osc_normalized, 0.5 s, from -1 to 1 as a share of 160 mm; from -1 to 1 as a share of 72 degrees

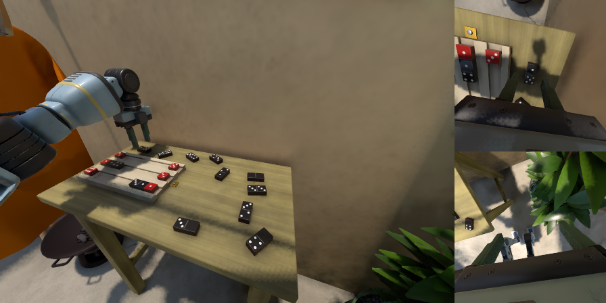R 484 -209 174, 0 0 -100, 0 -100 0, 110. L 668 532 45, 0 0 -100, 100 2 0, 44. Base. Camera 313 34 298, 80 33 -50, 38 -92 0

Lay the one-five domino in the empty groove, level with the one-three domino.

[0.000, 0.000, 0.000, 0.000, 0.000, 0.000, -1.00, 0.012, 0.010, -0.118, 0.000, 0.000, 0.000, 0.19, 0.000, 0.000, 0.000]
